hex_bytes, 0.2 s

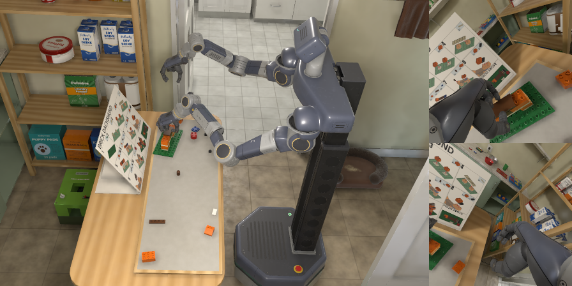R -155 1162 1714, 0 100 0, -98 0 21, 42, tips 15 18 124, 24 75 125, 6 75 125, -10 41 66, -21 39 60. L -164 1320 1514, 0 100 0, 98 0 -21, 16, tips 17 -25 107, 17 -67 108, 6 -44 64, -10 -42 57, -22 -41 52. Base. Camera 2253, 3 67 74, 100 -4 0

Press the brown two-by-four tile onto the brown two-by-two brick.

8088007FF8008008008F38008008008008008008008008008008008008008008007F480C80A800800800FF3800800800800800800800800800800800800800800800800800800
